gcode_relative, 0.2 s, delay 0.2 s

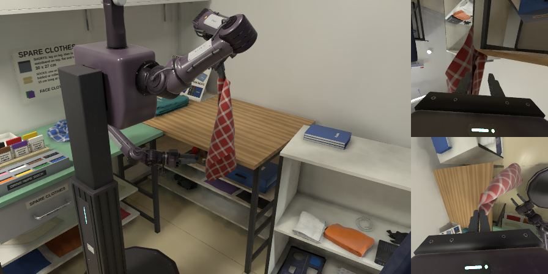R 461 -174 1261, 46 11 -88, -88 -4 -47, 3. L 393 -67 828, 73 -68 -7, 68 73 0, 40. Base. Camera -703 -1057 1661, 69 58 -43, 65 -76 2

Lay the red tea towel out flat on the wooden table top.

T1 G91 G1 X0.0 Y-0.3 Z0.0 A0.0 B0.0 C0.0 S5.4
T2 G91 G1 X8.3 Y-11.4 Z0.2 A0.0 B0.0 C2.6 S37.2
